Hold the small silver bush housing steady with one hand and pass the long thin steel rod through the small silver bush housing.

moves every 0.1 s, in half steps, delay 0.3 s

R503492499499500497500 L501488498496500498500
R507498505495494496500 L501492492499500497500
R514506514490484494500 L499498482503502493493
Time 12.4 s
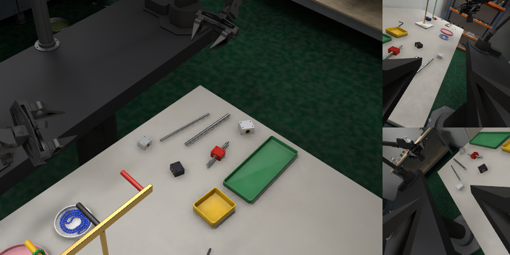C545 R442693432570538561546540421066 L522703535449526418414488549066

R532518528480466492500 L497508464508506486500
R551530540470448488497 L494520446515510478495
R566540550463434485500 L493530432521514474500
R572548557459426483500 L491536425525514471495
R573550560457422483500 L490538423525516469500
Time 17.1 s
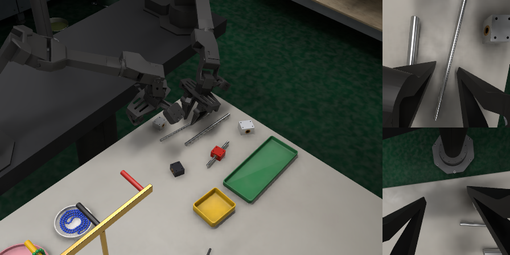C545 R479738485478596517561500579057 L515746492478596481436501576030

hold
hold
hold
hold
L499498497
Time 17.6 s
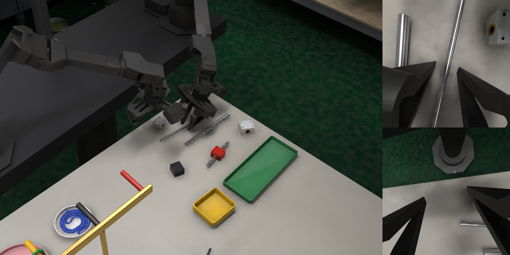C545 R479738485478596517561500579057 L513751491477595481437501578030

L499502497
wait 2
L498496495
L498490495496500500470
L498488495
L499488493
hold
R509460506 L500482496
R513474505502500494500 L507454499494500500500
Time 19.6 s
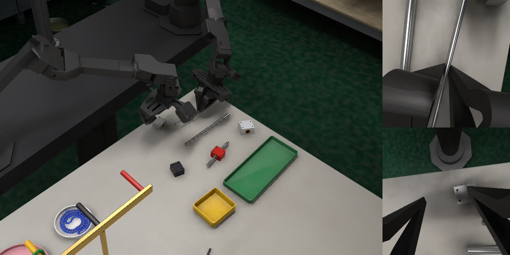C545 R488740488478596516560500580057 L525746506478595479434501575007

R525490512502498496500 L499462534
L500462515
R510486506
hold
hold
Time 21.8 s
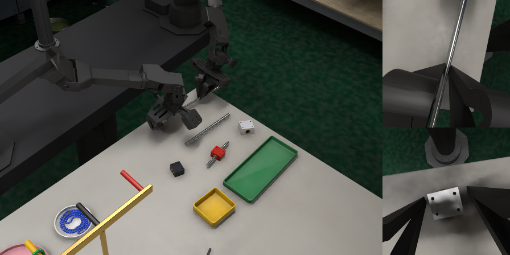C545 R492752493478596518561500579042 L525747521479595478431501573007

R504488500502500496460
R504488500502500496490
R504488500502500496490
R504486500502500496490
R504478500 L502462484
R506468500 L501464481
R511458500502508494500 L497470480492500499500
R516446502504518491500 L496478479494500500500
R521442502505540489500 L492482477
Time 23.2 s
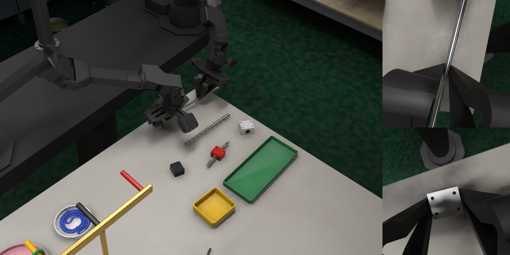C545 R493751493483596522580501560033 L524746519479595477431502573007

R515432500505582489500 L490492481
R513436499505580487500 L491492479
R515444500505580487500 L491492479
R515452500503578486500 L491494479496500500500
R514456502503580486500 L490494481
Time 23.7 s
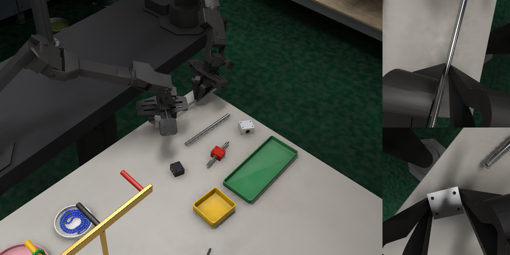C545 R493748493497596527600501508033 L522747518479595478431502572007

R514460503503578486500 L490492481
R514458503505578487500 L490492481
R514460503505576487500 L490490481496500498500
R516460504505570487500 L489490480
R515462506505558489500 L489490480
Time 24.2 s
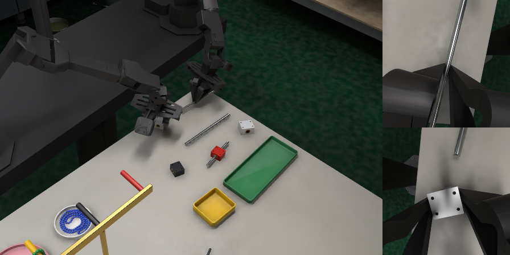C545 R493750492511596525591500459033 L521747516479595478431501573007

R510480506501538492500 L489490480
R504496506500520496500 L490490481
R500504504 L492490482
R498506504501500498500 L492490482
R497508503
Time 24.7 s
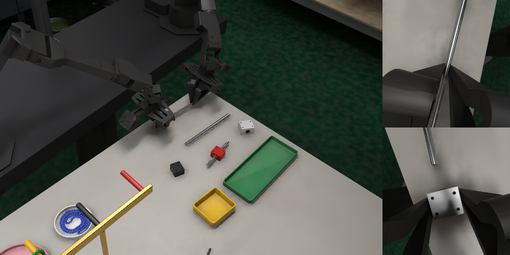C545 R494751492521596518567499426033 L519748515479595478431502573007

R496510500 L495488485
L496488488
hold
hold
hold
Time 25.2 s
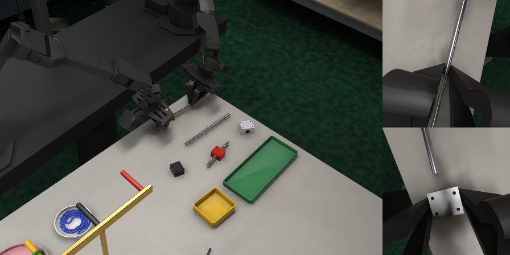C545 R494751492523596519566499425033 L517748514479595478431502573007

L493490484497500501500
L489492480497498501500
L485494479
L483494478497496501500
L486494481497498501500
L492492482
L495490485
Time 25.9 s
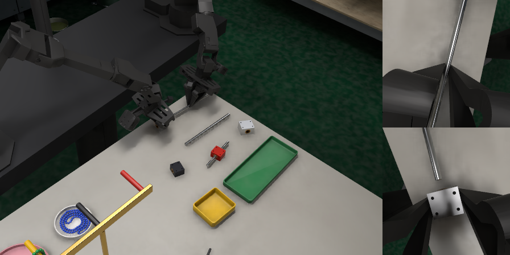C545 R494751492523596519566499425033 L516749513479595478431501572007

hold
hold
L497488486
L496488483496498500500
L492488482
L492488482
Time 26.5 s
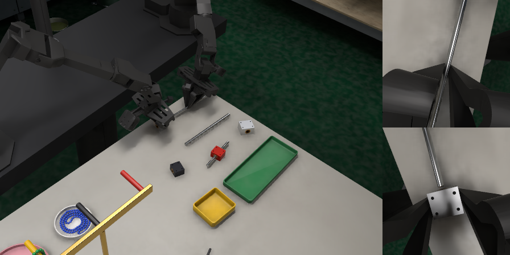C545 R494751492523596519566499425033 L515749512479595478430501572007

L489488478
L487488478
hold
R496510500499500502500
hold
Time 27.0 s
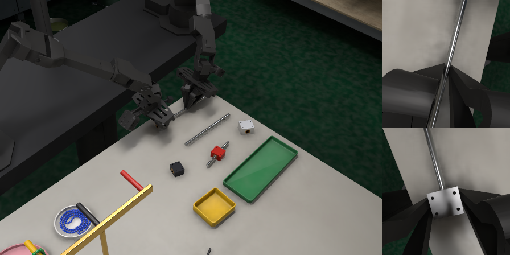C545 R494751492523596519566499425033 L514749510479595478430501571007

hold
L486488477
L473488465
L466488460
L469488464
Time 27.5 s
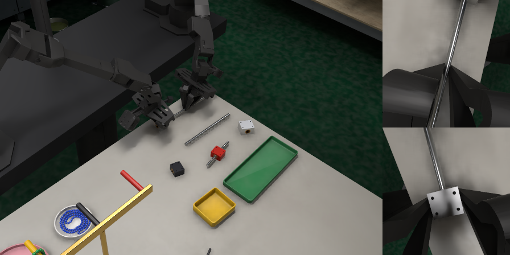C545 R494751492523596519566499425033 L513749509479595478430501571007

L481486473
L489486480
hold
hold
L501478492494500500500
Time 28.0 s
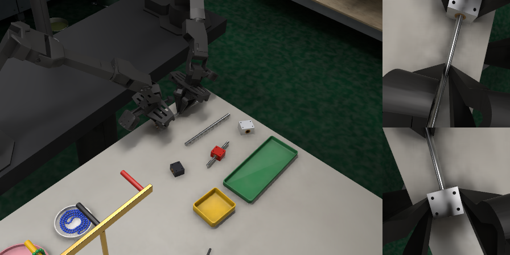C545 R494751492523596519566499425033 L508749505479595478430501571007

hold
L501478492
hold
L499478491
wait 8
L499478491494500500521
hold
hold
hold
L507474494
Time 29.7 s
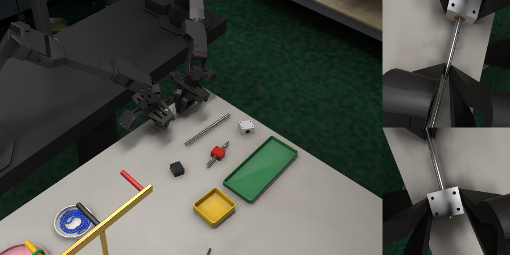C545 R494751492523596519566499425033 L508749504479595478430501571028

L517466500490498503500
L535462514487498506500
L556460531483496506500
L569454539480496507500
L570456541480496507500
L559460535
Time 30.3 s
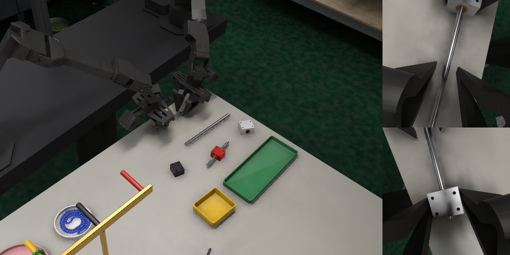C545 R494751492523596519566499425033 L510751507477595478430500572028

L547462523485496505500
L532460511
hold
hold
hold
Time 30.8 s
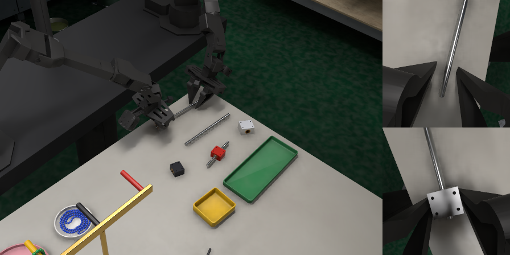C545 R494751492523596519566499425033 L521750516473592472429501571028

hold
L500474489492500499488
L497484490496500500472
L497488492
L497488492
hold
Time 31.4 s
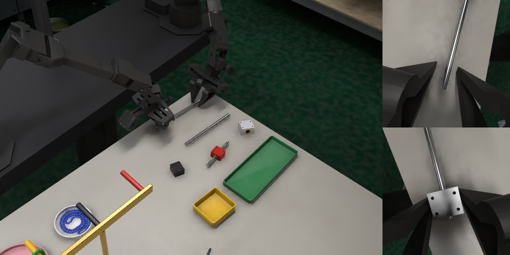C545 R494751492523596519566499425033 L522750517473592472429500570026

L497488490
L492486482496498500500
L483484472494498500500
L469484459496498500500
L454486449
L445486443497498501500
L443486443
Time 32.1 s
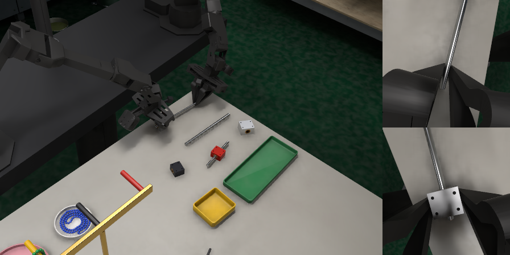C545 R494751492523596519565499424033 L521750517473592472429500571007

L445484443
L449486449
L459484457
L469484466
hold
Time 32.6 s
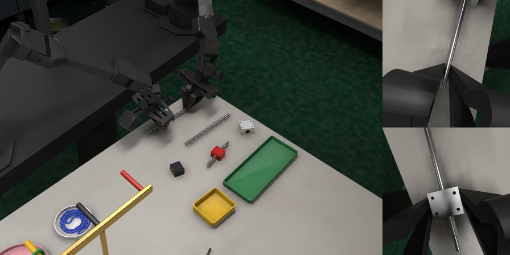C545 R494751492523595519566499425033 L512750509473592472429500571007

hold
hold
hold
L501478492494500500500
hold
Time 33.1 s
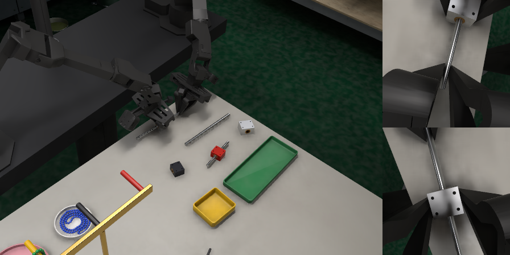C545 R494751492523595519566499425033 L508750504473592472429500570007

hold
hold
L499478491
hold
hold
hold
L499478491496500500523
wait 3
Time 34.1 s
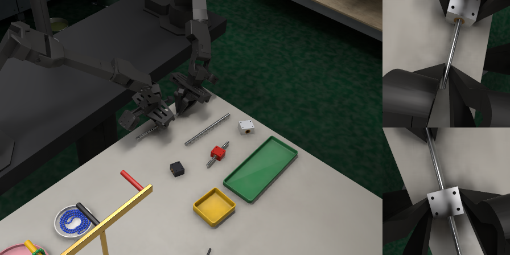C545 R494751492523595519566499425033 L508750504473592472429501571010

hold
L503460488494498500500
L506430485491498501500
R497498501500500500500 L509400493489498500500
R501482503499500497500 L512368507489498500500
R507468503500492496500 L518348525
R513460501500480494500 L522350548
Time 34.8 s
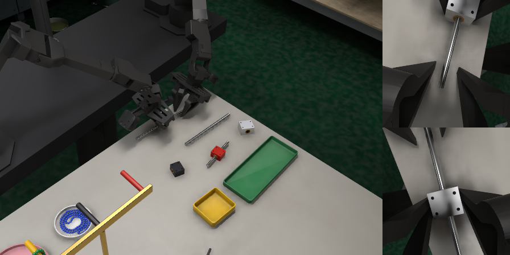C545 R494751492523595519566499425033 L508749505472592474429499570030

R515458500500460494500 L526366558492500499500
R517462500502442494500 L526386563492502499500
R515464500504430495500 L525408555
R510470502503424497500 L519428544
R509472504503424497500 L514442529
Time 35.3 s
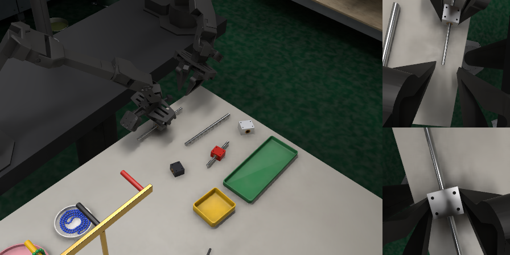C545 R494750492520596521575498434033 L511731512472592472429500570030

R510474506502422496500 L507454516
R510480506502422496500
R509488506502422496500
R507494503502422496500
R509496499501422498500
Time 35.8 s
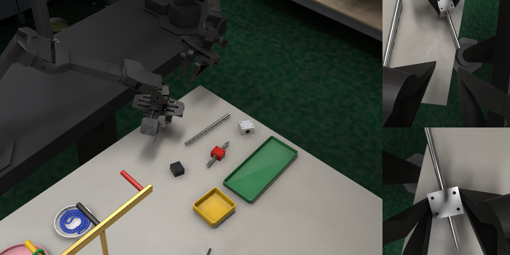C545 R494747492507596528598498481033 L513724519472592472429500571030

R509498499501420498500
R506498500499420497500
R507500503500434496500
R511498505500456494500
R510500508
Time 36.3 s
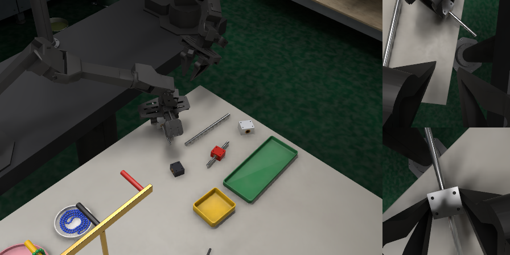C545 R494750492491596528594499535033 L513724520472592473429500571030

R508500507502492496500
R504502506
R501504507
hold
hold
R509472504502500494500
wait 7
R509474504502500494523
hold
hold
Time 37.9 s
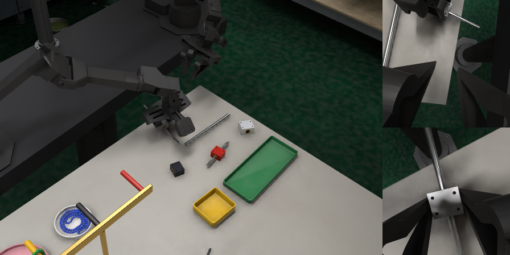C545 R494751492485596525583498556033 L513724520472592473429500571030

hold
R510472502
R512452498
R517424494502500490500
R513396484
R504372474500502489500
R495348464501500487500
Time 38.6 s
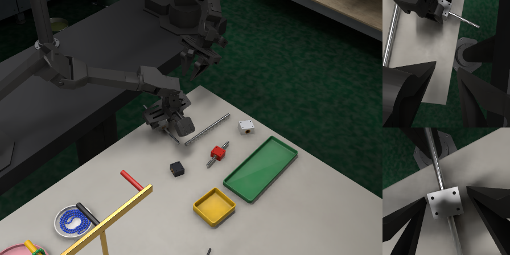C545 R494751492485596525583498556056 L513724520472592473429500571030

R483344452
R473358444
R470374440
R474396446
R481414458
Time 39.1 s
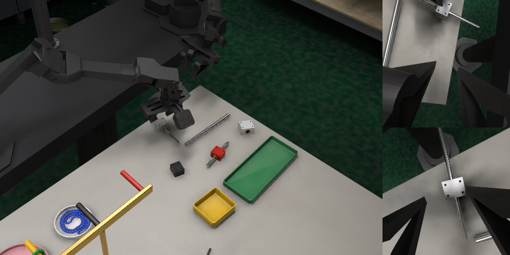C545 R492736487485596524582499557056 L513724520472592473429500571030

R488430471
hold
hold
hold
hold
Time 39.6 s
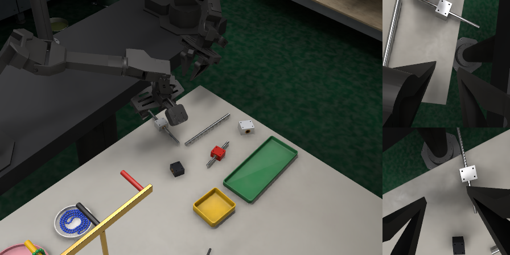C545 R487727479485596524583498556056 L513724520472592473429500571030

hold
hold
hold
hold
hold
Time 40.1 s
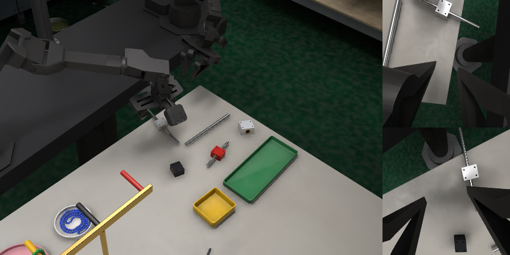C545 R487726478485596524583499556056 L513724520472592473429500571030

hold
hold
hold
hold
hold
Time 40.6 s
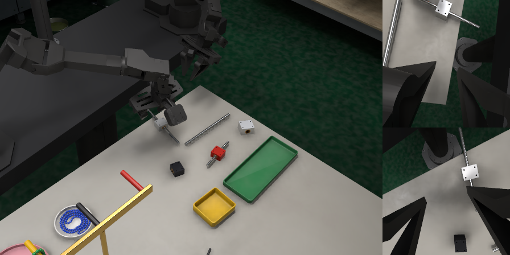C545 R487726478485596524583499556056 L513724520472592473429500571030

done
